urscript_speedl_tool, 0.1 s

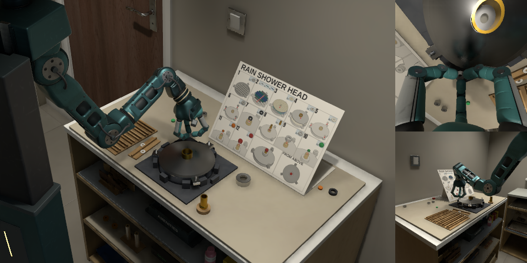R 8 1095 1396, 9 100 1, -96 8 27, 12, tips 0 -16 136, 12 7 137, -12 7 136. Base. Camera 1171, 2 61 79, 100 -3 0

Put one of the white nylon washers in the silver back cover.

speedl(in_tool([-0.012, -0.112, -0.009, 0.05, 0.07, 0.68]), a=5)
rq_move(255)
set_thumb([0.000, 0.000, 0.000])
set_index([0.009, -0.006, -0.006])
set_middle([0.000, 0.000, 0.000])
set_base([0.000, 0.000, 0.00])
